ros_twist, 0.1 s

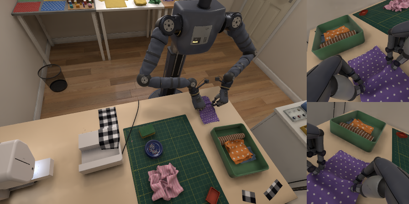R 411 -4 789, -2 34 -94, 100 5 0, 0, tips 17 40 126, 17 55 126, 7 45 62, -10 43 56, -22 42 51. L 409 100 791, -4 -37 -93, -99 13 -1, 0, tips 16 -37 125, 17 -51 125, 6 -45 63, -10 -43 56, -22 -42 51. Base. Camera 874 -573 1677, -54 23 -81, 28 96 8

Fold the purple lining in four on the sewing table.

right_twist: {linear: {x: 0.000, y: 0.001, z: 0.051}, angular: {x: 0.00, y: 0.00, z: 0.00}}
right_gripper: {position: 0.000}
right_thumb: {thumb_x: 0.000, thumb_y: 0.000, thumb_z: 0.000}
right_index: {index_x: 0.008, index_y: -0.018, index_z: -0.006}
right_middle: {middle_x: 0.000, middle_y: 0.000, middle_z: 0.000}
right_ring: {ring_x: 0.000, ring_y: 0.000, ring_z: 0.000}
right_little: {little_x: 0.000, little_y: 0.000, little_z: 0.000}
left_twist: {linear: {x: -0.002, y: 0.005, z: 0.047}, angular: {x: 0.00, y: 0.00, z: 0.00}}
left_gripper: {position: 0.000}
left_thumb: {thumb_x: 0.000, thumb_y: 0.000, thumb_z: 0.000}
left_index: {index_x: 0.000, index_y: 0.000, index_z: 0.000}
left_middle: {middle_x: 0.000, middle_y: 0.000, middle_z: 0.000}
left_ring: {ring_x: 0.000, ring_y: 0.000, ring_z: 0.000}
left_little: {little_x: 0.000, little_y: 0.000, little_z: 0.000}
cmd_vel: {linear: {x: 0.000, y: 0.000}, angular: {z: 0.00}}
